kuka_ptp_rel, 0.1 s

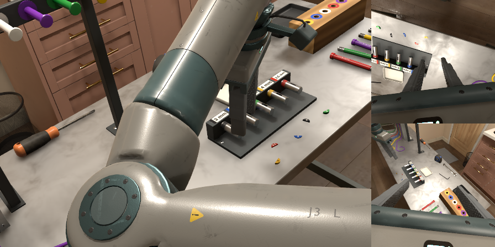R joints 62 61 -22 106 -79 84 -9, 616 -331 345, 47 64 -61, 78 -63 -5, 128. L joints 77 35 -65 111 -101 104 -84, 593 149 125, 13 -6 -99, -41 91 -11, 44. Torso joints 648. Camera 203 551 581, 63 -45 -63, -66 -74 -13

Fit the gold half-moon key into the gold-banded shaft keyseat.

R: PTP_REL {A1 0.12, A2 -0.03, A3 -0.02, A4 0.02, A5 0.00, A6 0.07, A7 0.09}
L: PTP_REL {A1 1.16, A2 -1.48, A3 -3.52, A4 -1.55, A5 0.57, A6 -2.09, A7 -1.18}
